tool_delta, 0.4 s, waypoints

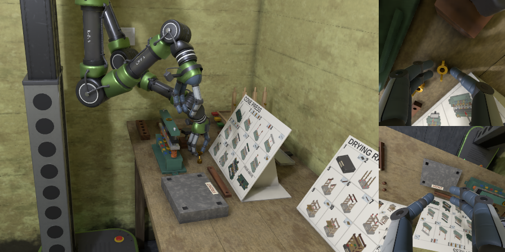R 11 367 1097, 0 100 0, -64 0 77, 29, tips 0 -24 146, 12 23 146, -12 23 146. L 72 680 1477, -3 100 -3, 72 5 70, 32, tips 0 25 146, 12 -24 146, -12 -24 147. Base. Camera 700, 2 36 93, 100 -5 0

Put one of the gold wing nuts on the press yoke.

R500501500500500500501t500501500i500499500m500499499 L500500503500499499486t500492500i500508500m500508500 B500499500
